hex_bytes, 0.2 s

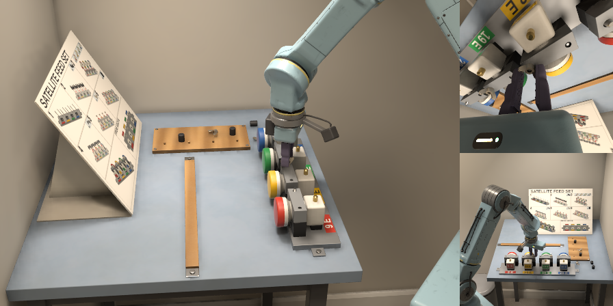R 113 600 1025, 0 100 0, -32 0 -95, 19. Base. Camera 692, 0 49 87, 100 1 0

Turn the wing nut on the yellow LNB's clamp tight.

7EC7F98008017FE9E8BD6800800800
